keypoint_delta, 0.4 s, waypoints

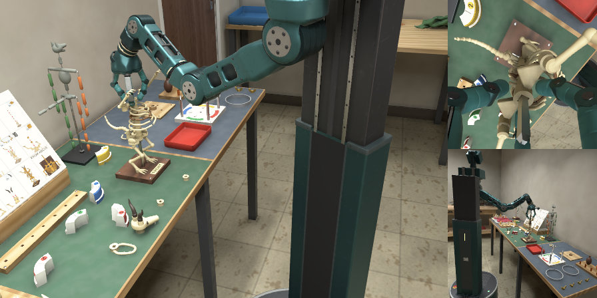R -317 538 1277, 0 100 0, 94 0 -34, 36, tips 0 -27 152, 23 13 152, -23 13 152. Base. Camera 1592, -2 50 87, 100 4 0

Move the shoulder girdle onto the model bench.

R500500500507499499494500503t500504500i496498500m503498500 B500500500
